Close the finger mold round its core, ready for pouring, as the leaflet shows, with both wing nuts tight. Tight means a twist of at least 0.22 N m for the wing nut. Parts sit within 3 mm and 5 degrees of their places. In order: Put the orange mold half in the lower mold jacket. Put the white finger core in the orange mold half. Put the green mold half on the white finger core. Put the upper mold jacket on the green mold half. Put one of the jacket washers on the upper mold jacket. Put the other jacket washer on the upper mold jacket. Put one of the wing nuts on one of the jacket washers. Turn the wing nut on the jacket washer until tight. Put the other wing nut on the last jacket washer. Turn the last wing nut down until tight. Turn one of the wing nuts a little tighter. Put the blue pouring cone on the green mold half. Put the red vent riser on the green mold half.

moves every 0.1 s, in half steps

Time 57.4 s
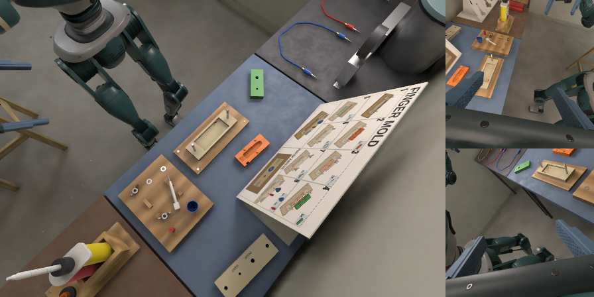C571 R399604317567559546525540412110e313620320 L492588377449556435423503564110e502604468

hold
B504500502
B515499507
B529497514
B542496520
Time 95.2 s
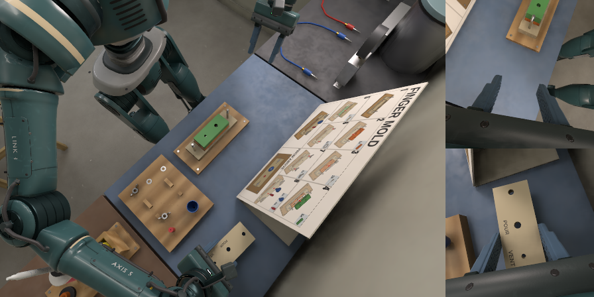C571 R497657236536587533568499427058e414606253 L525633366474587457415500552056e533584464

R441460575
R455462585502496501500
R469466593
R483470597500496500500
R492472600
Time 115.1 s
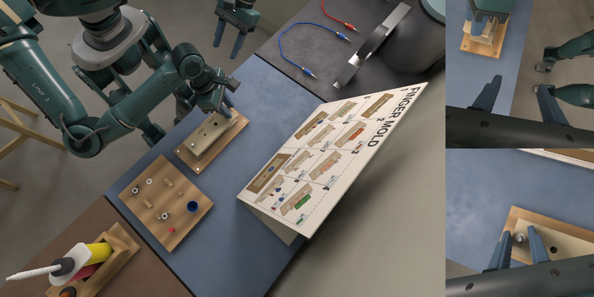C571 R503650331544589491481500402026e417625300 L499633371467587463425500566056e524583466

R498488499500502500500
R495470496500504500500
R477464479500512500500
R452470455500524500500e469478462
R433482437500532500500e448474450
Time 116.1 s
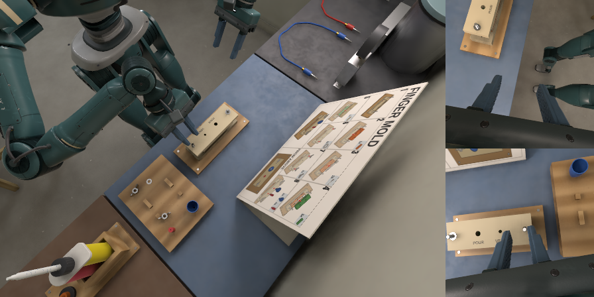C571 R475643304536589473439500421026e395617285 L499633371467587463425500567056e524584467

R418514429499538502500
R420516429499536502500
R424520432500534500500
R427522435500534500500
R437524443498530501500
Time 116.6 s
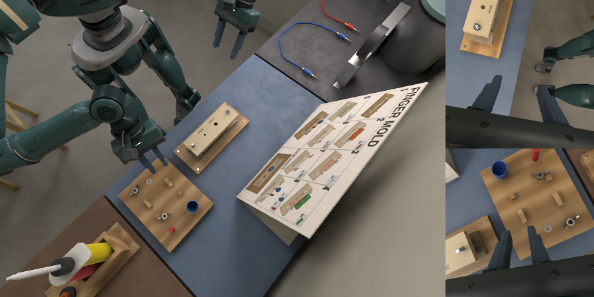C571 R454648286525589462416500446026e372613282 L499633371467587463425500567056e524584467

R447526454498526501500
R459528463500522500500
R470526473500516500500
R482518484500510500500
hold
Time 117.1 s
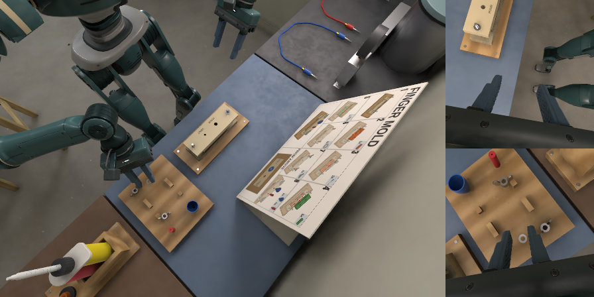C571 R445654278519589459409500459026e362609283 L499633371467587463425500566056e524584467

hold
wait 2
R500502500
R499506502500496500500
R499510504499492502500
R499510504499490502500
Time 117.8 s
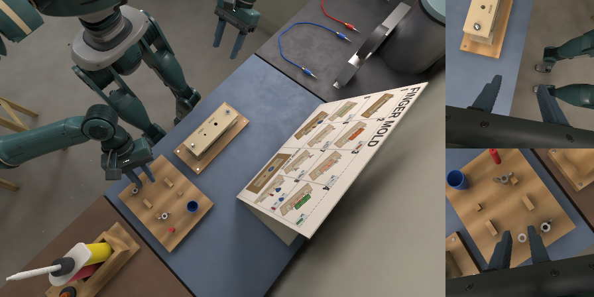C571 R445656279520589459410500456026e361609283 L499633371467587463425500567056e524584466

R499510502500492500500
R500512500500494500500
R500512500500496500500
R499512502
R499512502
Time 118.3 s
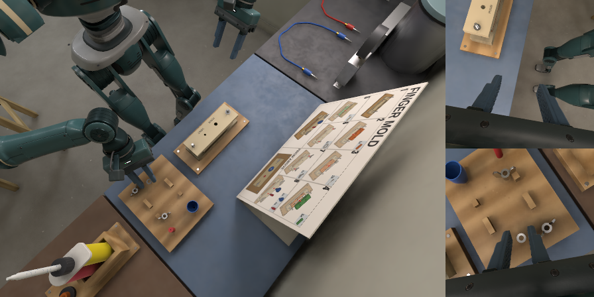C571 R445659279521589460412500452026e360609283 L499633371467587463425500567056e524584466

R500512500
R500510500
R500508500
R500508500
R500508500
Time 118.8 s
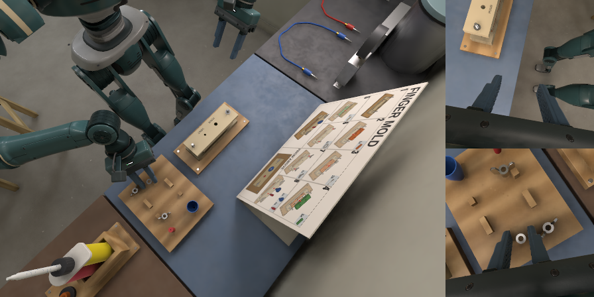C571 R445661279522589460412500452026e360610284 L499633371467587463425500567056e524584466

R500508500
R500500500
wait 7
R500502500
hold
hold
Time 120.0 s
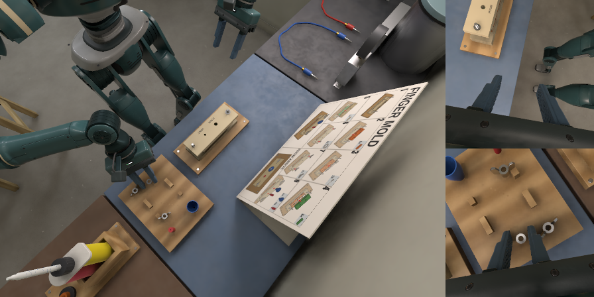C571 R445661279522589460412500452026e360610284 L499633371467587463425500567056e524583466

R500502500500498500484
hold
R500502500500500500500
R500502500500500500494
R502494501500498500500
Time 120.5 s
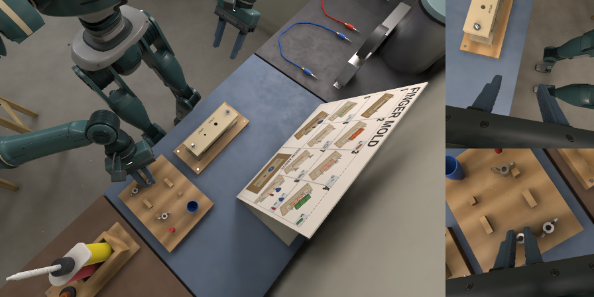C571 R445661279522589460413500451014e360610284 L499633371467587463425500566056e524584466

R503480503500494500494
R514466510500488500500
R526458520500480500500
R541456532500474500500
R551460541500470500500
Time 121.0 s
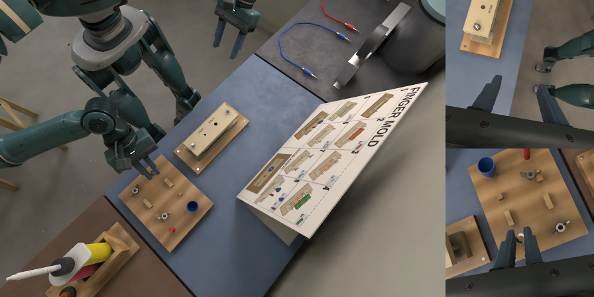C571 R452651285528589465422500437014e363609282 L499633371467587463425500566056e524584466

R557466548500468500500
R559472550501466498500
R559478550501468498500
R555484547500470500500
R550490543500474500500
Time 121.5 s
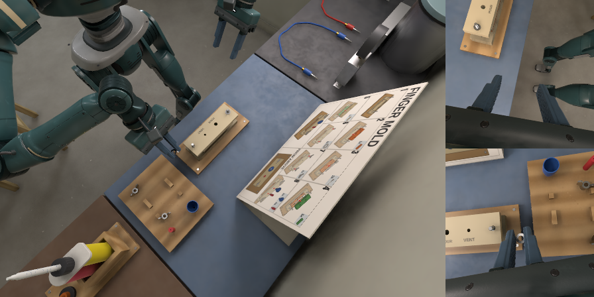C571 R467645298537589474444499417014e379614282 L499633371467587463425500566056e524583466

R543492537502478499500
R537496531502480499500
R528500525500484500500
R518504516500490500500
R509502507
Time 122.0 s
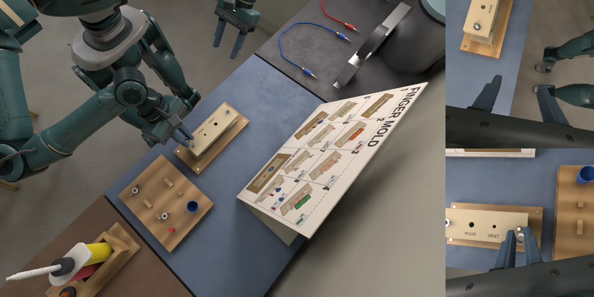C571 R475645305541589481457500410014e387616283 L499633371467587463425500567056e524583466

hold
hold
R502500499
R505502497
R509504496
R511504497
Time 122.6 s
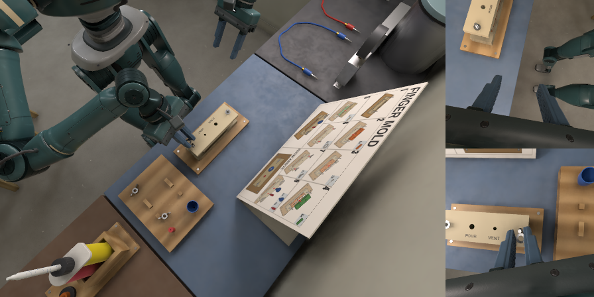C571 R476645304541589481457500410014e388617284 L499633371467587463425500567056e524584466

R511502497
R509504496
R507508496
R507508498
R504506499
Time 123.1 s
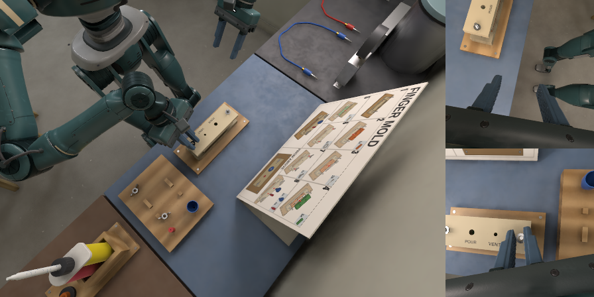C571 R479646303541589481457500410014e390617284 L499633371467587463425500566056e524584466

hold
R500502500
hold
R499502502
R498502501
hold
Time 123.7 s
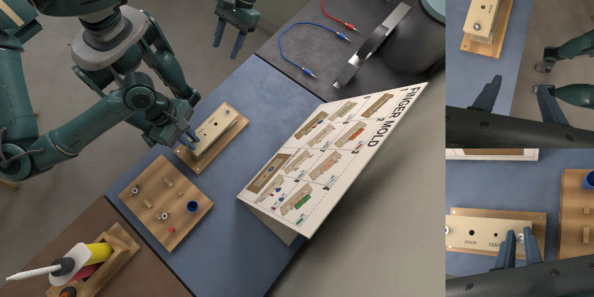C571 R479647304541589481457500410014e390617284 L499633371467587463425500566056e524583466

R499504498
hold
hold
R501506498
R502506501
